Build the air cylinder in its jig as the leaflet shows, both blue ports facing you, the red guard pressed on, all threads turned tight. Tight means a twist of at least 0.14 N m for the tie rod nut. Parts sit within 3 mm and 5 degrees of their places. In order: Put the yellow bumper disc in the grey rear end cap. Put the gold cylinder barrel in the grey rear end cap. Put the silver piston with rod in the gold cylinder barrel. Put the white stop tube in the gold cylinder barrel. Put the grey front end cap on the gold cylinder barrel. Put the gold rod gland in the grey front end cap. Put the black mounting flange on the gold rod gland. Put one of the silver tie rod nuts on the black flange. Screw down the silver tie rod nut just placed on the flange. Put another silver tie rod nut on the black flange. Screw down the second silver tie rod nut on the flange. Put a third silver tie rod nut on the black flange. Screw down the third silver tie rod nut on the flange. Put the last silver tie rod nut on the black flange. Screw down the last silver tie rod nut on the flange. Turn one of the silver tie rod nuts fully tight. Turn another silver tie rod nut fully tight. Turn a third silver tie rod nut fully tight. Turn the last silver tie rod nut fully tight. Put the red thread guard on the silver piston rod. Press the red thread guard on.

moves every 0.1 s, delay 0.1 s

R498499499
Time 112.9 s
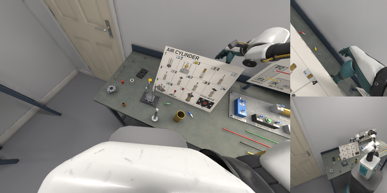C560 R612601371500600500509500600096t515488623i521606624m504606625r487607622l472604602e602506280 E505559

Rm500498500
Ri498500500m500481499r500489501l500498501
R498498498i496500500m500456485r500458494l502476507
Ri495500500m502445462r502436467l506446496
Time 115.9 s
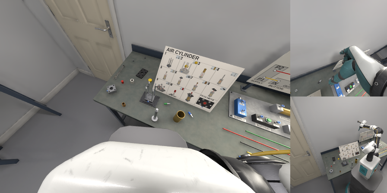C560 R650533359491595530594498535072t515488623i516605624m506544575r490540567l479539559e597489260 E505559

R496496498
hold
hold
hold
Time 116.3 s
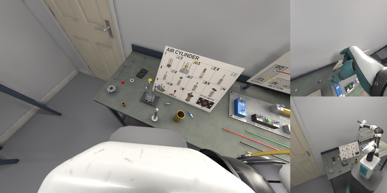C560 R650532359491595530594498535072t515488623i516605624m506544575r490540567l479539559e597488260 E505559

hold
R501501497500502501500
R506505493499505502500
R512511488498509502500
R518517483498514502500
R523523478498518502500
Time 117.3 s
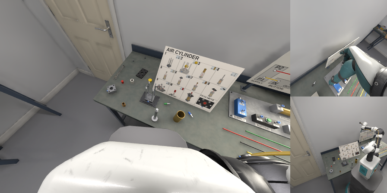C560 R665547345498595530600504496072t515488623i516605624m506544575r490540567l479539559e608500255 E505559

R530529466502529495500
R528527467503529494500
R525524468504527492500
R521520471505525491500
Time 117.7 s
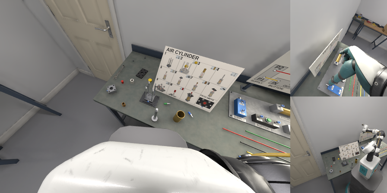C560 R678559332516594530590498457072t515488623i516606624m506544575r490540567l479539559e616511251 E505559

R517517474506522491500
R513513478506518491500
R509509483505514492500
R505506488503510494500
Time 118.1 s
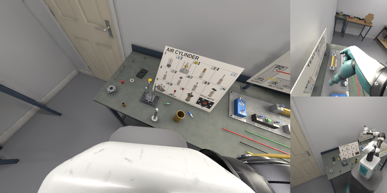C560 R686566322536588530574493433072t515488623i516606624m506544575r490540567l479539559e620520248 E505559

R502503493502506497500
hold
R499498499500500499500
hold
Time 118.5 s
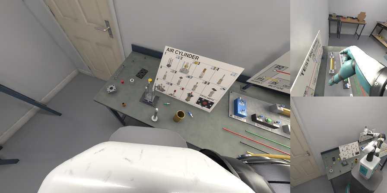C560 R687567320541586529569492428072t515488623i516605624m506544575r490540567l479539559e620522248 E505559

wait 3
R498498500
hold
R499499500
R499499500
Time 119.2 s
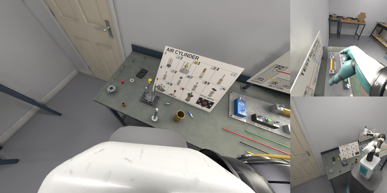C560 R687567320542586529569491428072t515488623i516605624m506544575r490540567l479539559e621522248 E505559

hold
hold
hold
B499506500
B497515500
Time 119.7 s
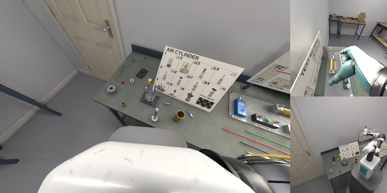C560 R687567320542586529569491428072t515488623i516605624m506544575r490540567l479539559e620522248 E505559

B494525500
B492533500
B491541500
B490548499
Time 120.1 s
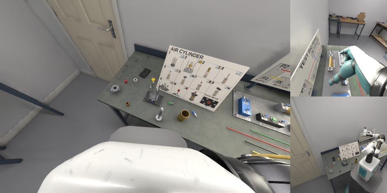C560 R686567320542586529569491428072t515488623i516605624m506544575r490540567l479539559e619522247 E505559

B489554499
B488557500
B487559500
B487560500
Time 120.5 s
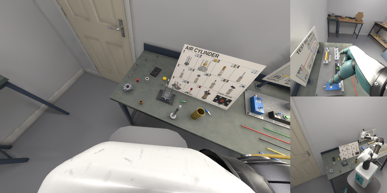C560 R687567320542586529569491428072t515488623i516605624m506544575r490540567l479539559e620522248 E505559

B488559500
B488555499
B489551499
B490544500
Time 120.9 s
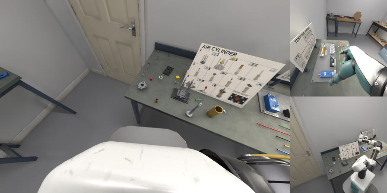C560 R688567320542586529569491428072t515488623i516605624m506544575r490540567l479539559e619522248 E505559

B492537500
B494529500
B496520500
B497511500
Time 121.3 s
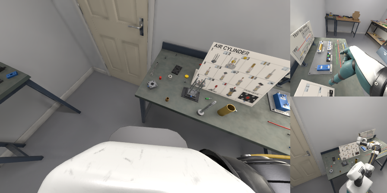C560 R689567320542586529569491428072t515488623i516605624m506544575r490540567l479539559e621522248 E505559

B500506500
B503509500
B507519500
B510529500
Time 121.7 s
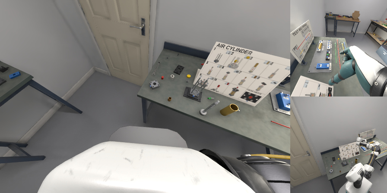C560 R688568320541586529569491428072t515488623i516606624m506544575r490540567l479539559e617522249 E505559

B513539500
B516547500
B518553500
B519558500
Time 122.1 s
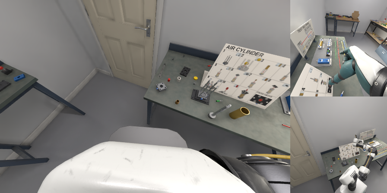C560 R686566321542586529569491428072t515488623i516605624m506544575r490540567l479539559e617522249 E505559

B520561500
B521562500
B521561500
B521560500
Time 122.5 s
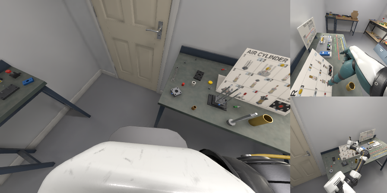C560 R687567320542586529569491428072t515488623i516605624m506544575r490540567l479539559e617522249 E505559

R500499499 B520557499
B517551499
B515545500
B513538501
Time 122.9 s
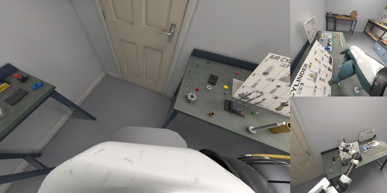C560 R688567320542586529569491428072t515488623i516605624m506544575r490540567l479539559e622522247 E505559

B510529500
B506518500
B503508500
B505504500
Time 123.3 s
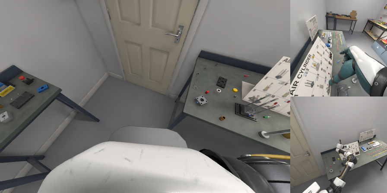C560 R689567320542586529569490428072t515488623i516605624m506544575r490540567l479539559e623522247 E505559

B512507500
B523513500
B533518499
B539522499
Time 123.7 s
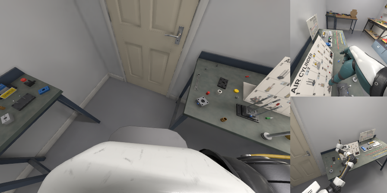C559 R687568321541586530569492428072t515488623i516606624m506544575r490540567l479539559e617521253 E505559

B541524500
B540523500
B535520500
B529516500
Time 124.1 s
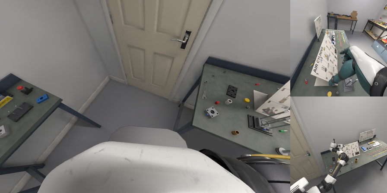C560 R688567320542586529569490428072t515488623i516605624m506544575r490540567l479539559e621522248 E505559

B519511500
B509505500
hold
hold
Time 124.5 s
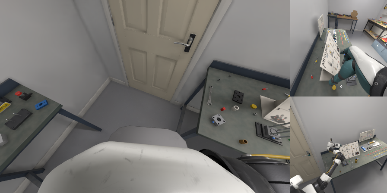C560 R688567319542586529569491428072t515488623i516605624m506544575r490540567l479539559e622523245 E505559

hold
hold
hold
hold
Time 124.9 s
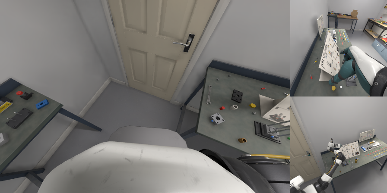C560 R687567320542586529569491428072t515488623i516605624m506544575r490540567l479539559e620522248 E505559

hold
hold
hold
hold
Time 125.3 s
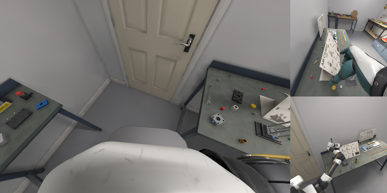C560 R688567320542586529569491428072t515488623i516605624m506544575r490540567l479539559e621522248 E505559

hold
E489497
E466490
E435480
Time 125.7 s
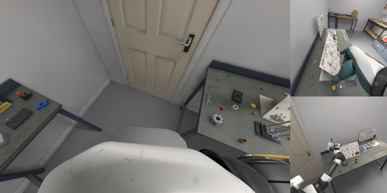C560 R687567322542586530570491429072t515488623i516605624m506544575r490540567l479539559e620522249 E504559

E404470
E377462
E358456
E347453
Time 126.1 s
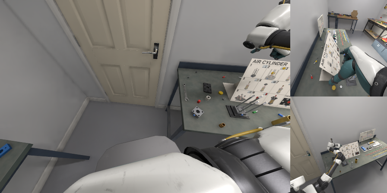C553 R646568381529586542590491458072t515488623i516605624m506544575r490540567l479539559e609523289 E484553

E346453
E356456
E375462
E403470
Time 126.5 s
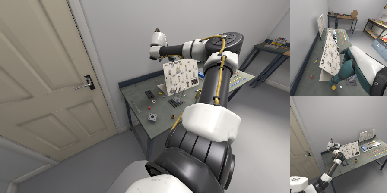C542 R527571439497586551597491522072t515488623i516605624m506544575r490540567l479539559e554526344 E446541

E437480
hold
hold
hold
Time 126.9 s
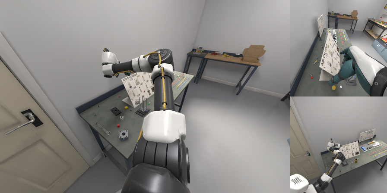C535 R455573435479586547584491554072t515488623i516605624m506544575r490540567l479539559e513528355 E426535

hold
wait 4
R499498499501499500500
R496498501501497499500
R494498502502494498500
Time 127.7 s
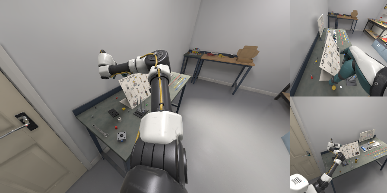C535 R453573434479586547583491555072t515488623i516605624m506544575r490540567l479539559e512528355 E426535

R491497503503491498500
R488497504504489497500
R486497506504487496500
R483497506505484495500
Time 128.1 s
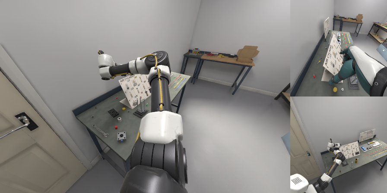C535 R449573437476585547575485565072t515488623i516605624m506544575r490540567l479539559e512529356 E426535

R480497505507482494500
R477497504508479492500
R474497503509477490500
R472497501510475489500
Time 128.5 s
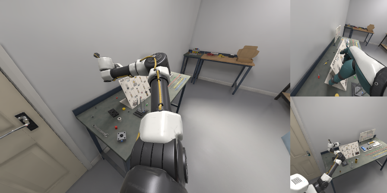C535 R440572439472583548554472580072t515488623i516605624m506544575r490540567l479539559e512531356 E426535

R470498497511473487500
R468500494512471485500
R467502489513469483500
R466504484514467481500
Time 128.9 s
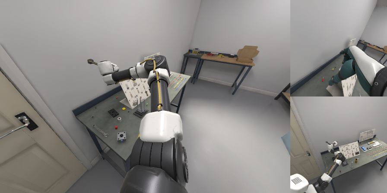C535 R428572439470582549514453587072t515488623i516605624m506544575r490540567l479539559e512534357 E426535

R466507479516466479500
R465511474517465477500
R466514467518464476500
R467517460519462475500
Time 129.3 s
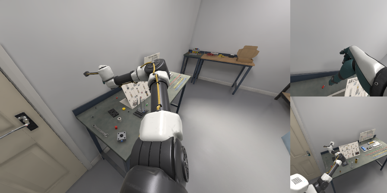C535 R414576431471580553460440569072t515488623i516606624m506544575r490540567l479539559e512537358 E426535

R470520454519460475500
R474523448520459474500
R479526443520459474500
R484529438519459473500
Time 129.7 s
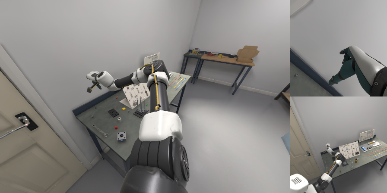C535 R403583416469576557419448526072t515488623i516606624m506544575r490540567l479539559e512538358 E426535

R491531436518459472500
R499532436517460471500
R509533439517461470500
R520534446518463468500
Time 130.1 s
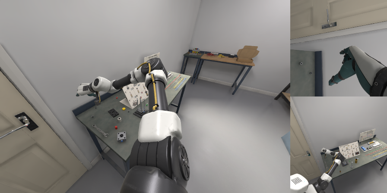C535 R398598389466574558409489460072t515488623i516606624m506544575r490540567l479539559e507533357 E426535

R529534455518465466500
R536534466520467464500
R542532479522468463500
R546528492523469463500
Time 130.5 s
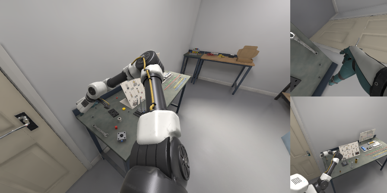C535 R408611375470573562438535429072t515488623i516605624m506544575r490540567l479539559e503528356 E426535

R548523504525470462500
R548518514526470462500
R545511521525470462500
R541506526524470462500
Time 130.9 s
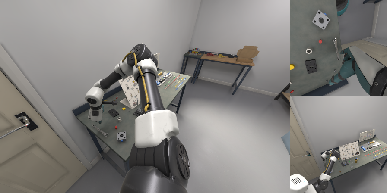C535 R429622377476561575506578438072t515488623i516605624m506544575r490540567l479539559e493522352 E426535

R536501529524470462500
R530496529522471463500
R524492528520472464500
R519490527519474465500
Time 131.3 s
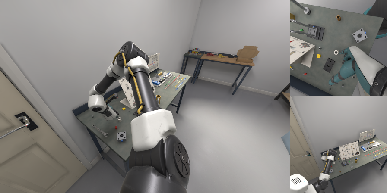C535 R441622388472551582559576473072t515488623i516605624m506544575r490540567l479539559e486521350 E426535

R513488525518476466500
R508487522517478468500
R504486519515480470500
R501486516514483473500
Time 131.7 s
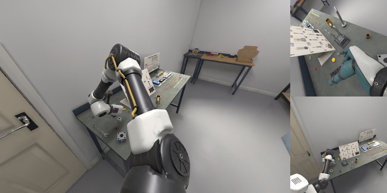C535 R447618400465545582591537518072t515488623i516605624m506544575r490540567l479539559e476523348 E426535

R498487513513485476500
R497488510512487479500
R496488507510489482500
R496490505509491485500
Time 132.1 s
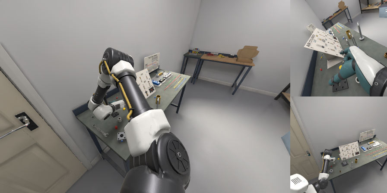C535 R446614405463543582591502541072t515488623i516606624m506544575r490540567l479539559e471525347 E426535

R496491503508492487500
R496493502506494490500
R497494501504496493500
R499496500503498496500
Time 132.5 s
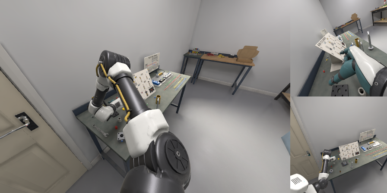C535 R444611407461542582585482549072t515488623i516605624m506544575r490540567l479539559e469526346 E426535

R500497499502499498500
hold
hold
hold
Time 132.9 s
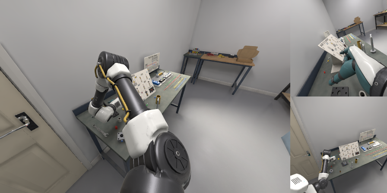C535 R444610407461541583584479550072t515488623i516605624m506544575r490540567l479539559e468527346 E426535

R501499499500500501500
R502499500499501502500
R504500501497503505500
R506501502496504508500
R508503503494506511500
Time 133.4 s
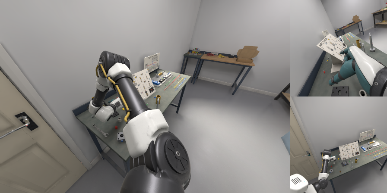C535 R444611408461541582586484548072t515488623i516605624m506544575r490540567l479539559e469527346 E426535

R509505503492508514500
R509506504490510518500
R508508504489511522500
R507509503488513526500
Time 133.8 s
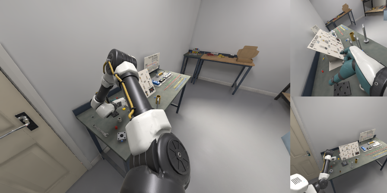C535 R448614410462543582592512536072t515488623i516606624m506544575r490540567l479539559e478526350 E426535

R505511502486514529500
R502512500485515532500
R497512499484517536500
R491511498483519540500
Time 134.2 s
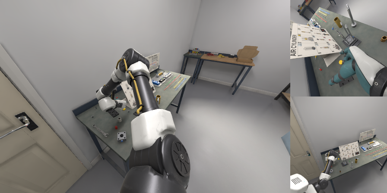C535 R448620411461542582582556510072t515488623i516605624m506544575r490540567l479539559e491527354 E426535

R485509497482520542500
R478506496481521545500
R472501496480522548500
R467495498480523551500
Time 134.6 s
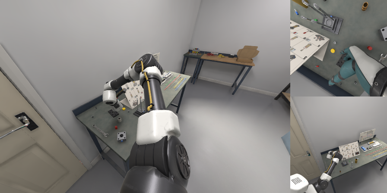C535 R440623410461539583531591472072t515488623i516606624m506544575r490540567l479539559e506534357 E426535

R463488500479525553500
R460480503477526555500
R460472507476526556500
R462466511475526557500
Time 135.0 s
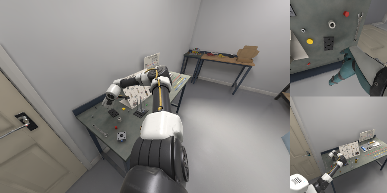C535 R427618411464537586462578450072t515488623i516606624m506544575r490540567l479539559e516544358 E426535

R466462516473527558500
R472459521473527558500
R479459524472527558500
R487462526472527556500
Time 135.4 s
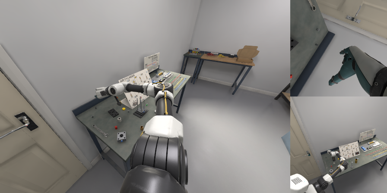C535 R414601420465542584407493464072t515488623i516606624m506544575r490540567l479539559e523568356 E426535

R493467528470527555500
R497474528470526554500
R500483525470525552500
R502492522470524550500
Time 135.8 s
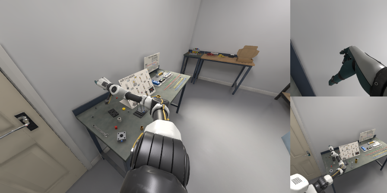C535 R413592432460549578435426514072t515488623i516606624m506544575r490540567l479539559e515589351 E426535

R502502518470523547500
R501511514470523545500
R498519508470522541500
R493525501471520537500
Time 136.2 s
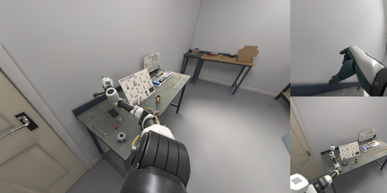C535 R413597439451553569498420560072t515488623i516606624m506544575r490540567l479539559e501602343 E426535

R488529495472518533500
R484531489472517530500
R481531483473516527500
R478529479475514523500
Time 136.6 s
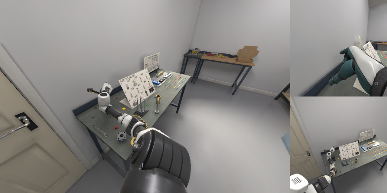C535 R408608436444555562538451579072t515488623i516606624m506544575r490540567l479539559e488607337 E426535

R477526476477512519500
R476522474479510516500
R477519474481509513500
R479515475484507511500
